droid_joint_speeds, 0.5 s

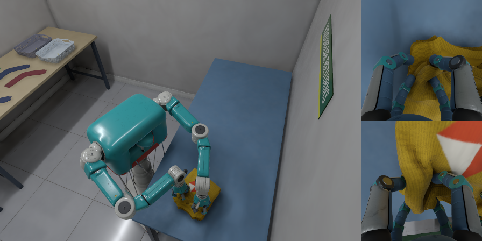R joints 75 24 -66 95 71 -93 110, 433 -24 89, 9 3 -100, 89 -46 7, 38, tips 0 -26 123, 29 0 124, 0 26 123, -25 0 123. L joints 88 13 -76 50 -92 73 -64, 571 -17 93, 11 -15 -98, -48 -88 9, 37, tips 0 25 124, 25 0 123, 0 -25 123, -25 0 123. Torso joints 428. Base. Camera 859 -422 1383, -47 47 -75, 74 67 -4

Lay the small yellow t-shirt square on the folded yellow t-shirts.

[-0.02, 0.03, 0.00, 0.06, 0.00, -0.01, 0.02, 0.60, 0.000, -0.013, 0.000, 0.010, 0.000, -0.003, 0.000, 0.010, 0.000, -0.011, 0.000, 0.000, 0.02, -0.06, 0.01, -0.13, 0.01, 0.00, -0.06, 0.61, 0.000, 0.008, 0.000, 0.010, 0.000, 0.000, 0.000, -0.010, 0.000, -0.010, 0.000, 0.000, 0.000, 0.000, 0.000, 0.000]
